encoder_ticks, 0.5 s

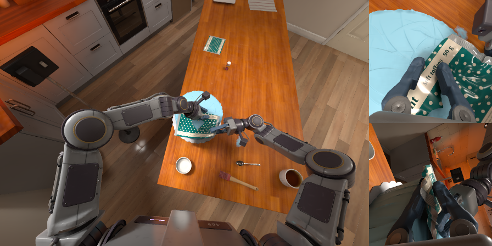R joints 93 42 39 82 -53 -62 15, 386 -111 211, -25 96 -10, 11 13 99, 7. L joints 112 5 47 81 4 -18 112, 474 -79 196, 19 -68 -71, -96 -27 0, 17. Torso joints 609. Base. Camera 216 4 727, 36 2 -93, 6 -100 0
3108,2526,2488,2978,1450,1342,2224,7,3321,2105,2578,2964,2093,1844,3320,17,609,0,0,2048

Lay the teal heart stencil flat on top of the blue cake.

3124,2548,2469,2998,1446,1333,2218,9,3320,2104,2578,2964,2094,1845,3319,17,609,0,0,2048
